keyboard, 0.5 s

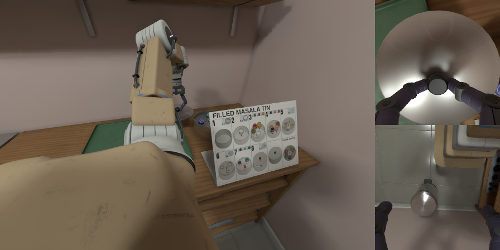R 300 375 -228, 0 100 0, -26 0 96, 126, tips 0 -74 146, 0 74 147. L -62 358 669, -1 100 0, 100 1 4, 22, tips 0 20 144, 0 -18 145. Base. Head 75 35. Camera 501, 0 58 81, 100 0 0

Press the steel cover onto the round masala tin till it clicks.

L> d108 s14 x15
